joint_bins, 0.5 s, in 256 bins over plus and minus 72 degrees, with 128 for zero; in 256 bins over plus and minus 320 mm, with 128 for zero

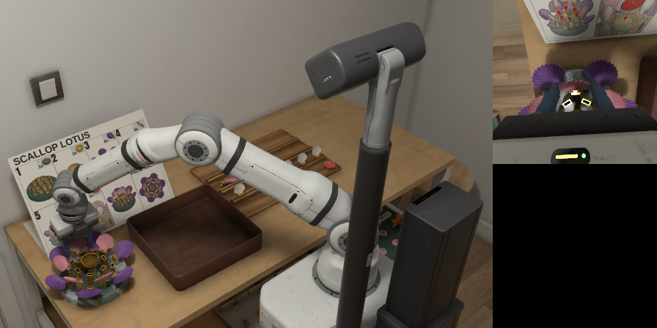R joints -42 54 70 -11 49 49, 610 444 93, 20 -2 -98, -2 -100 1, 52. Torso joints 512. Base. Camera -575 844 1205, 62 -52 -59, -64 -77 0

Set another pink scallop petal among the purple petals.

128 129 128 128 127 128 96 128 128 128 128
